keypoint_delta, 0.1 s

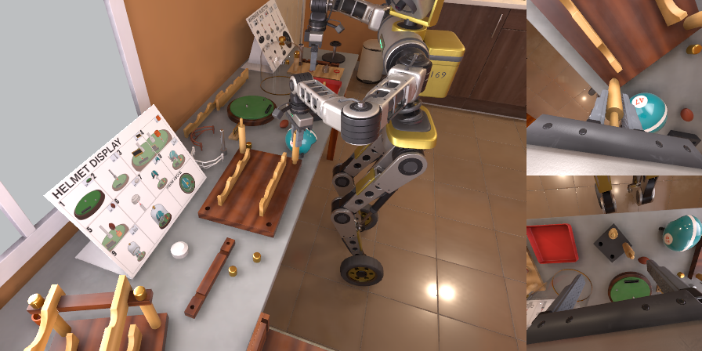R 201 534 1264, 0 100 0, -18 0 -98, 110. L 114 660 904, 0 100 0, -33 0 94, 23. Base. Camera 785, 0 67 74, 100 0 0

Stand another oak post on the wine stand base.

R500500500 L500506500503500491497500509 B500500500
